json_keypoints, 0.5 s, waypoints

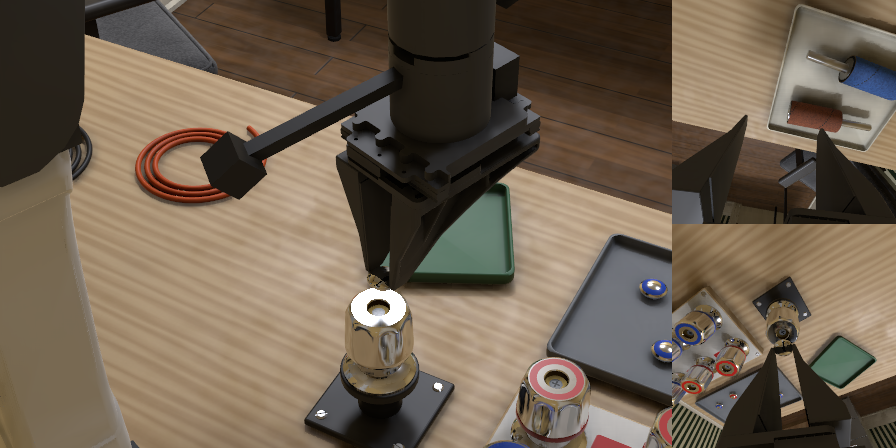R 294 -362 130, 3 0 -100, 25 97 0, 19. L 398 293 111, -1 -4 -100, -15 99 -3, 75. Camera -114 -640 594, 60 46 -66, 58 -81 -4
{"right": {"points": [290.5, -362.1, 249.7, 288.7, -381.3, 129.7, 298.5, -343.4, 129.9]}, "left": {"points": [399.6, 296.8, 230.8, 391.3, 339.5, 109.3, 405.5, 245.6, 112.5]}}

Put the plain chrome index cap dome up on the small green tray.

{"right": {"points": [287.4, -361.9, 253.8, 283.8, -377.8, 133.7, 292.3, -345.1, 133.9]}}
